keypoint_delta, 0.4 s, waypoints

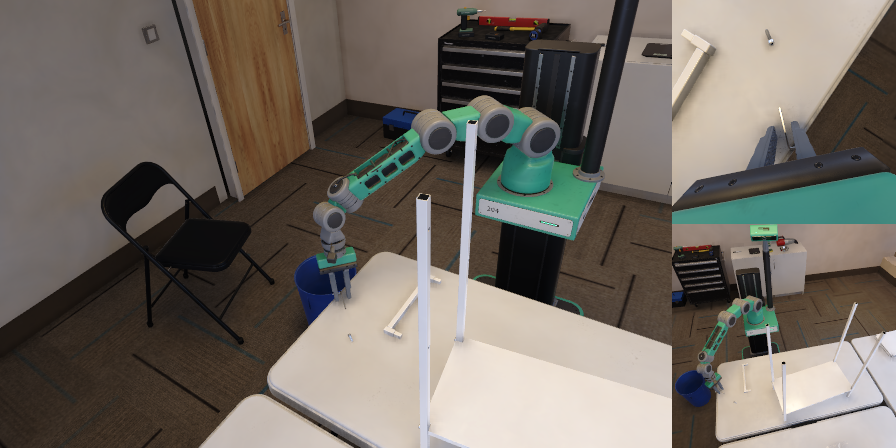R -94 1029 1066, 4 98 -20, -98 0 -19, 26. Camera 1050, -6 58 81, 99 11 0

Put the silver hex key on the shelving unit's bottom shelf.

R500506500473501494524500504
